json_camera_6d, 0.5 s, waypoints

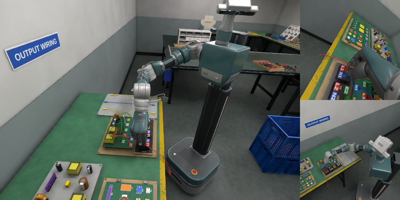R -22 181 729, 8 83 56, -16 56 -81, 1, tips 15 35 125, 16 58 125, 6 43 74, -10 40 66, -21 39 59. Base. Camera 1425, 5 -84 -54
{"arm": {"position": [-0.022, 0.181, 0.729], "rotation": [0.984, 0.024, -0.174, -0.157, 0.563, -0.812], "gripper": 0.001, "thumb": [0.015, 0.035, 0.125], "index": [0.016, 0.058, 0.125], "middle": [0.006, 0.043, 0.074], "ring": [-0.010, 0.040, 0.066], "little": [-0.021, 0.039, 0.059]}, "base": [0.000, 0.000, 0.000]}

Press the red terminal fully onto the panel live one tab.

{"arm": {"position": [-0.022, 0.182, 0.731], "rotation": [0.984, 0.024, -0.174, -0.157, 0.562, -0.812], "gripper": 0.000, "thumb": [0.015, 0.039, 0.124], "index": [0.017, 0.050, 0.126], "middle": [0.006, 0.043, 0.074], "ring": [-0.010, 0.040, 0.066], "little": [-0.021, 0.039, 0.059]}, "base": [0.000, 0.000, 0.000]}
